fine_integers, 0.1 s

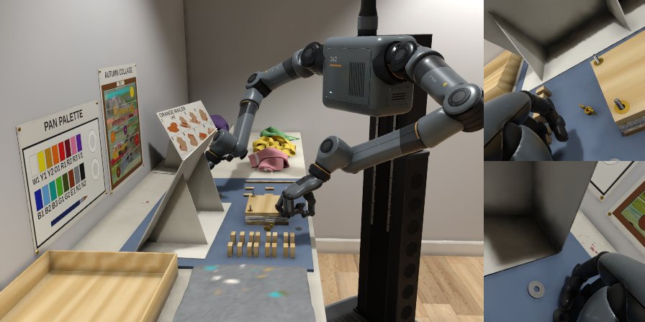R 541 -306 8, 1 -1 -100, 98 -18 1, 5, tips 17 30 107, 25 59 109, 6 44 71, -13 40 63. L 439 164 58, 0 0 -100, -95 31 1, 16, tips 17 -24 108, 26 -68 109, 6 -44 75, -13 -40 67. Base. Camera 1155 1179 557, -46 -85 -26, -88 48 -2
54102,-30552,755,24023,20092,39,493,1736,3011,10694,2506,5921,10861,560,4388,7142,-1320,4033,6273,43921,16399,5816,18476,-25397,-90,1583,1725,-2371,10768,2589,-6805,10881,560,-4404,7493,-1312,-4049,6679,0,0,0

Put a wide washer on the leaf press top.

53919,-30627,1041,24039,20101,-24,0,1811,3266,10656,2406,5517,10747,560,4388,6842,-1320,4033,5973,41292,15179,4005,19471,-24667,-224,1575,1725,-2371,10668,2596,-6673,10881,560,-4421,7483,-1312,-4048,6579,-19,1,3
